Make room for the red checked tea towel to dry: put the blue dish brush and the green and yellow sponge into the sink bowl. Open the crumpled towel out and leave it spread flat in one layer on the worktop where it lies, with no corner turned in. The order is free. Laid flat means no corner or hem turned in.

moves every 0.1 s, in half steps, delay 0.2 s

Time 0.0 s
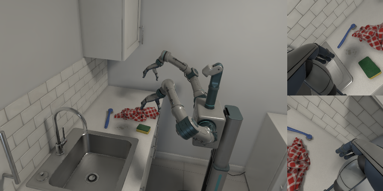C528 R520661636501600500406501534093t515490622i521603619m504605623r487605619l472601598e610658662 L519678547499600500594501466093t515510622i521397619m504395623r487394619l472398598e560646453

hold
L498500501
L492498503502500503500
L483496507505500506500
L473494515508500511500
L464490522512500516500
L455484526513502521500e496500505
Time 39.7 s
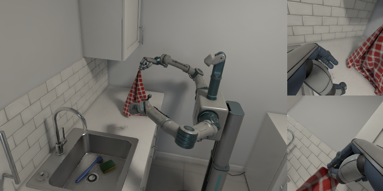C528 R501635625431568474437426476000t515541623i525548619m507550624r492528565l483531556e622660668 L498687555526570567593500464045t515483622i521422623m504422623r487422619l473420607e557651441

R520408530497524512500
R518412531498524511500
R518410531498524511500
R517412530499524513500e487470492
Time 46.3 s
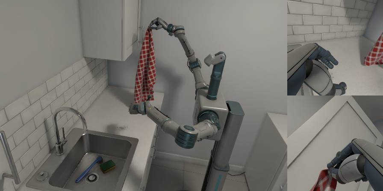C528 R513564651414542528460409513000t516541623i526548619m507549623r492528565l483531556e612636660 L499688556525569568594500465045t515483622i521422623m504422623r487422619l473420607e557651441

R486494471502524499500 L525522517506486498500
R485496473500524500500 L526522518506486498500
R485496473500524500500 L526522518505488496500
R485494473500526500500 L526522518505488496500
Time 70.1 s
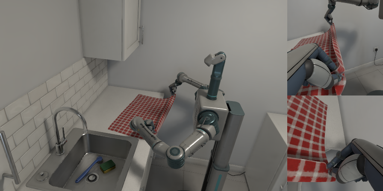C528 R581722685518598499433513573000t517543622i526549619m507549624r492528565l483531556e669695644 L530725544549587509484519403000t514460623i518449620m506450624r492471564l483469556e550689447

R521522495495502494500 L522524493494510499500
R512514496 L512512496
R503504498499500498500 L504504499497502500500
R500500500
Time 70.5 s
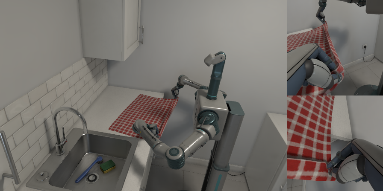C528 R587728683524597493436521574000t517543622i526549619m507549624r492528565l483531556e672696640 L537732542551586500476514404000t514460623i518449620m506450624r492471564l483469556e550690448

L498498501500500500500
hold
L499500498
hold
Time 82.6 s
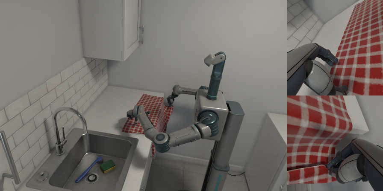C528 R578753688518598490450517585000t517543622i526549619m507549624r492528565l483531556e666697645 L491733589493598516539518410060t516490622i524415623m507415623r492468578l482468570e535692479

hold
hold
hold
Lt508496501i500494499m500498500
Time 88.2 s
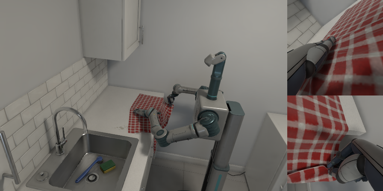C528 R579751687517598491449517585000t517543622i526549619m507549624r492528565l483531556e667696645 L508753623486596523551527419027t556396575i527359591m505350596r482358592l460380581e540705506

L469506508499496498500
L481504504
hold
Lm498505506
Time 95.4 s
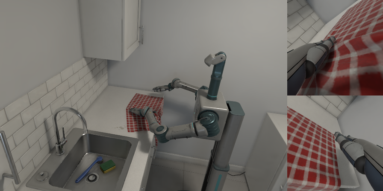C528 R551727685485598511420482557027t556603575i527640592m504649597r482640594l461619583e662701647 L499753625485596523553527420027t556396575i527359591m504350597r483357591l460380581e540702510

R430564502505490506500e459506525
R437572502505490506500
R457570499
R479562498501496504500
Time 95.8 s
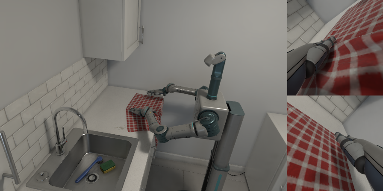C528 R537739685480597513417476551026t556603575i527640592m504649597r482641593l460620581e654701653 L499753625485596523553527420027t556396575i527359591m504350597r483357591l460380581e540702510

R490548500
R496536501
R498520501
Lm499504506
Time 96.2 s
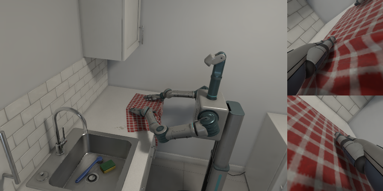C528 R532751685477597513416474548026t556603575i527640592m504649597r482641592l460620581e650703654 L499753625485596523553527420027t556396575i527359591m504350597r483357591l460380581e540702510

hold
R500504500
Rm500499502 Lm499504505
Lm499503503
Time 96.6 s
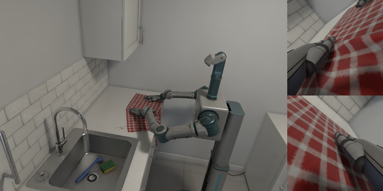C528 R532753685477596513417473548027t556603575i527640592m505650596r482641592l460620581e649703654 L499753625485596523553527420027t556396575i527359591m504350597r483357591l460380581e540702510

R500506500m500498503
hold
R498506501m500497504 Lm499503503
R498508501i500499501 Lm499503503
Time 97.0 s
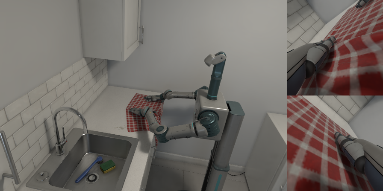C528 R532753685477596513417473548028t556603575i527641591m505651595r482642592l460620581e650704654 L499753625485596523553528420027t556396575i527359591m504350597r483357591l460380581e540702510

Lm499503502
Rm500496505
Ri501499502r500499501 Lm499504504
Rm500495505
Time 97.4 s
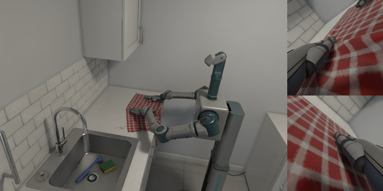C528 R532753685476596514417472548028t556603575i526641591m504652595r482642592l460620581e650704653 L499753625485596523553527420027t556396575i527359591m504350596r483357591l460380581e540702510

hold
Rm500495505 L500494500
Ri500499501m500495506 L500474500
L504452489499498498500e488486484
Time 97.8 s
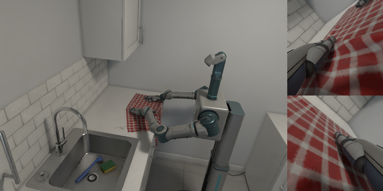C528 R532753685476596514417472548028t556603575i527641592m504651595r482642592l460620581e650704653 L499753625485596523553527420027t556396575i527359591m504350596r483357591l460380581e540702510

Rm500495506r501499501 L516436468499496498500m500499499e485488459
Rm500494507 L529446444499496498500m501497497e487496438
L537472426499494498500e494506420
Ri500499500 L543496414499492498500e502514412
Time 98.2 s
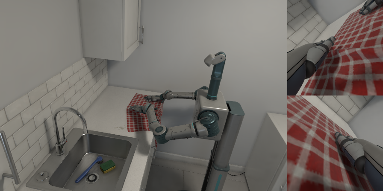C528 R532753685476596514417472548027t556603575i527641592m505651595r483641592l460620581e650704653 L502742620485596522555526421025t556396575i527359591m504353600r483357591l460380581e537700506

Ri500499500r500500501 L545502410499492498500e511516410
Rm500494507 L545502410499492498500e515512412
Ri500498501 L547504408497492500500e520508413
Rm500493508 L546506411497492500500e524506415
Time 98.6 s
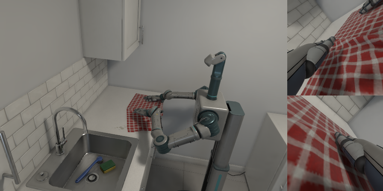C528 R532753685476596514417472548027t556603575i527640592m504651596r483642593l460620581e650704653 L511740601484596521560526424027t556396575i527359591m504350597r483357591l460380581e538702487

Ri500498502r499500500 L546504411499492498500e530502416
Ri500497503 L545510412499494498500e536500417
Rr500501499 L542524415499494498500e544500421
L533540433499494498500
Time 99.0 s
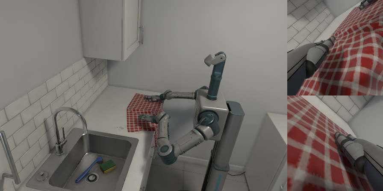C528 R532753685476596514417472548026t556603575i527639592m504650596r482642593l460620581e650704653 L522740581483596520564527428027t556396575i527359591m504350597r483357591l460380581e543704468

Ri501498503m500493508 L518552464
L506554488
L500544497
Ri501499502 L500530500
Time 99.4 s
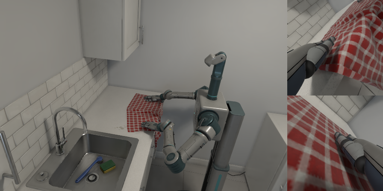C528 R532753685476596514417472548026t556603575i527639593m504650597r483642592l460620581e650704653 L528749569482596520567526430027t556396575i527359591m504350597r483357591l460380581e552705455

Ri500500501
Rm499493507
L498506501m500503504r500501501
Ri500499500 Lm500504504
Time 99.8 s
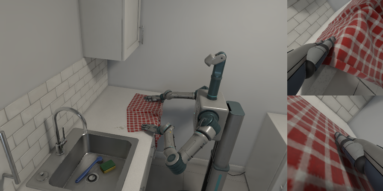C528 R532753685475596514417472548026t556603575i527640593m504650597r483642592l460620581e650704653 L528753569482596520566527430028t556396575i527359591m505348594r483357591l460380581e553707454

Lm500504505r500502502
Lm500505506r500503503
Ri501500500m500493508 Li500501500
Ri500500501 Lm500505506
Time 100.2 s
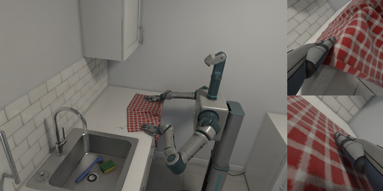C528 R532753685476596514417472548026t556603575i527639592m504650597r483642592l460620581e650704653 L528753569481596520566527430028t556396575i527359591m505348594r483357591l460380581e553707454

L500506500498498497500i500501501m500506507
Lr500502503
Ri500499500 Lm499506507
Ri500499500 Lm499506507r500503503
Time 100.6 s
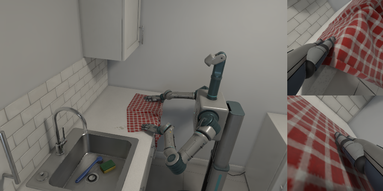C528 R532753685476596514417472548027t556603575i527640593m504650597r483642592l460620581e650704653 L528753569481596520567528431027t556396575i527360591m505349595r483358592l460380581e553707455

Ri500500499 Lm499506508
Ri500501500 Lm499507508
Ri500500501 Lr499502503
Ri500500501m500492509 Lr499502504
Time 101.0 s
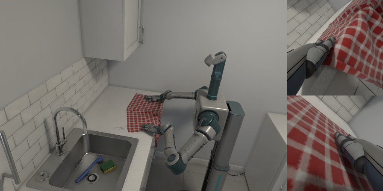C528 R532753685476596514417472548026t556603575i527640592m504650597r483642592l460620581e650704653 L528753569481596520566528431027t556396575i527360592m504349596r483359592l460380581e554707455

Lr499502503
hold
Ri500501499 Lm500507508r500501502
Ri500500499 Lr500502502
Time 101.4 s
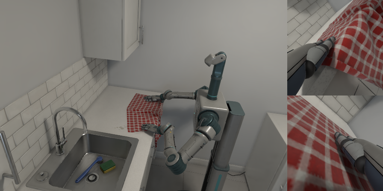C528 R532753685476596514417472548027t556603575i527640593m504650597r483642592l460620581e650704653 L528753569481596520566528431026t556396575i527360592m504350596r482359593l460380581e554707454

hold
L488508494496504495500r500501501
L477508485496508495500
L467506479496510495500
L465506479496510495500r500501501
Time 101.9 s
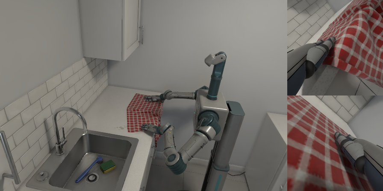C528 R532753685475596514417472548027t556603575i527640592m505650597r483642592l460620581e650704653 L527753568481596521565528429026t556396575i527360592m505350597r482359593l460380581e553706454

Ri500500501 L465506479498508497500m498507507
Rm499491509 L465506479498508497500
L464506482498510497500m497507507
L464506482498510497500r500500499
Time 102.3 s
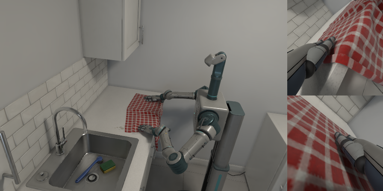C528 R532753685475596514417472548027t556603575i527640592m504650597r483642592l460620581e650704653 L520753564483596522559528424026t556396575i527360592m506351597r482359594l460380581e553700449

Ri500500499 L464506482496508495500m497506506r500499499
Ri500501499 L463506483496508495500m497506506
Ri500500499m500492508 L462506486496510498500
L462504486496510498500
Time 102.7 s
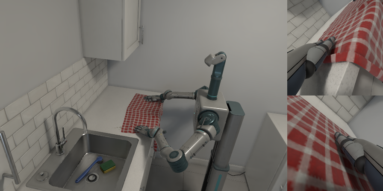C528 R532753685476596514417472548026t556603575i527640592m504649597r483642592l460620581e650704653 L513753560485596523553527420026t556396575i527360592m505351597r482359593l460380581e553694447

L462504486498508497500
L461506484498508497500m497505506
Rm500492509 L462506486498508497500
Ri500500501 L465504486496508498500m498505506
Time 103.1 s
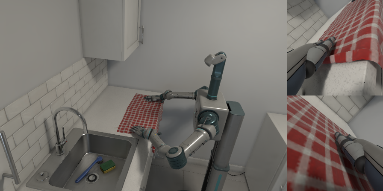C528 R532753685476596514417472548026t556603575i527640592m504650597r483642592l460620581e650704653 L506753556487596524546527416026t556396575i527360592m504351598r482359593l460380581e551688447

L474504492497506500500m498505506
hold
hold
L497504500
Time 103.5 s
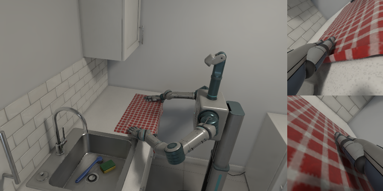C528 R532753685476596514417472548027t556603575i527640592m504650597r483642592l460620581e650704653 L500753554488596525541527413026t556396575i527360592m504351598r482359593l460380581e548682448

Lm499504505
hold
Lm499504504
Lm499504504
hold
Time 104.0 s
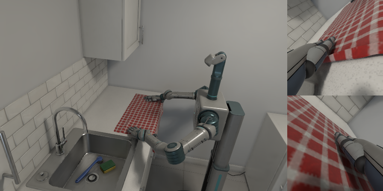C528 R532753685475596514417472548027t556603575i527640593m504650597r483642592l460620581e650704653 L500753554488596524541527413026t556396575i527360592m504351598r482359593l460380581e548682448

Lm499504503
hold
hold
hold
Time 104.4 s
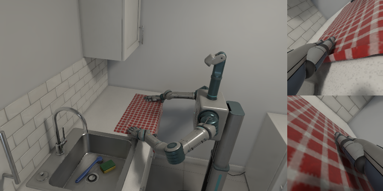C528 R532753685475596514417472548027t556603575i527640593m504650597r483642592l460620581e650704653 L500753554488596524541527413026t556396575i527360592m504351597r482359593l460380581e548682448

Lm499504505
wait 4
R492508503 L492504503
R477508509 L477504509m499503504
R461508514 L462504513498498497500
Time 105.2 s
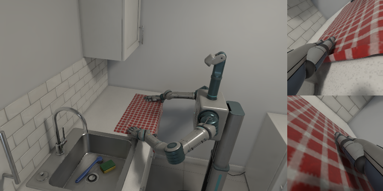C528 R532753685475596514417472548027t556603575i527640593m504650597r483642592l460620581e650704653 L500753554488596524541527413026t556396575i527360592m504351597r482359593l460380581e548682448

R455508516 L456506515
R455508516 L456504515
R456506515 L458504514m498504505
R456506515496498495500m501493507 L458504514
